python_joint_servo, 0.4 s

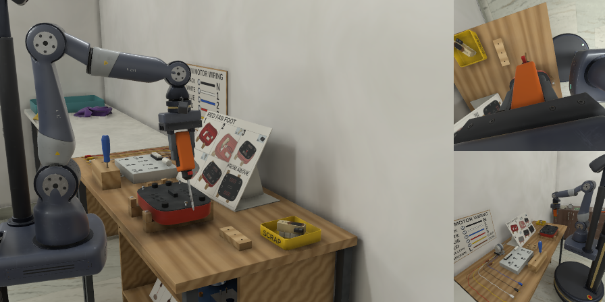R joints 4 6 94 -6 78 -107, 397 -48 251, 3 -11 -99, -97 -24 0, 42. Torso joints 440. Base. Camera 143 -1387 617, 26 93 -25, 96 -27 0
arm.servo_j([0.074, 0.098, 1.646, -0.107, 1.363, -1.866])
arm.gripper.move(0.042)
torso.move(0.440)
base.move(0.000, 0.000, 0.000)

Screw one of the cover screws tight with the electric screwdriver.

arm.servo_j([0.141, 0.155, 1.521, 0.145, 1.526, -1.965])
arm.gripper.move(0.032)
